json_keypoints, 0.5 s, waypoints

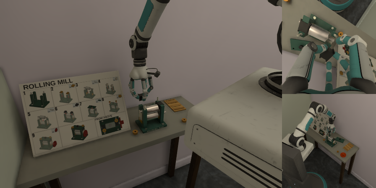R 607 -61 979, -14 6 -99, 66 75 -5, 40, tips 0 -19 147, 41 -13 147, 10 16 147, -27 38 147, -48 -16 147. Base. Camera 45 405 1364, 68 -57 -46, -64 -77 0
{"arm": {"points": [624.1, -67.7, 1097.5, 587.0, -83.2, 980.5, 626.6, -37.9, 977.4], "thumb": [0.0, -19.0, 146.8], "index": [40.8, -13.2, 146.6], "middle": [9.7, 16.3, 147.4], "ring": [-27.3, 37.7, 146.6], "little": [-48.2, -16.0, 146.8]}, "base": [0.0, 0.0, 0.000]}

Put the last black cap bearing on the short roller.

{"arm": {"points": [598.5, -55.7, 1075.1, 566.2, -69.1, 958.0, 591.2, -31.3, 955.6], "thumb": [0.0, -10.6, 142.6], "index": [41.1, -12.7, 146.4], "middle": [4.6, 3.0, 140.7], "ring": [-27.3, 37.9, 146.6], "little": [-48.3, -16.1, 146.8]}, "base": [-0.1, -0.1, 0.000]}
